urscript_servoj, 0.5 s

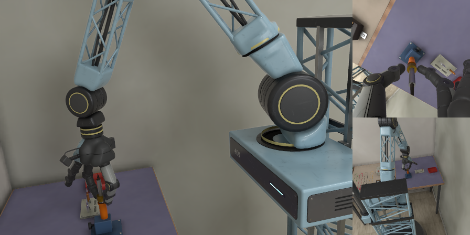R joints 15 29 -6 126 8 25 27, 538 -181 125, 0 1 -100, 57 -82 0, 30, tips 0 -28 176, 30 124 157, 0 26 178, -30 124 157. Torso joints 545. Camera 487 708 591, -19 -94 -29, -97 22 -7
servoj([0.2694, 0.5051, -0.1121, 2.2045, 0.1406, 0.4400, 0.4716])
rq_move(204)
set_thumb([0.000, -0.028, 0.176])
set_index([0.030, 0.124, 0.157])
set_middle([0.000, 0.026, 0.178])
set_ring([-0.030, 0.124, 0.157])
set_torso([0.545])

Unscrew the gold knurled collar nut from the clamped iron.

servoj([0.0168, 0.5409, -0.4061, 2.2021, 0.4659, 0.4838, 1.3084])
set_middle([0.000, 0.026, 0.177])
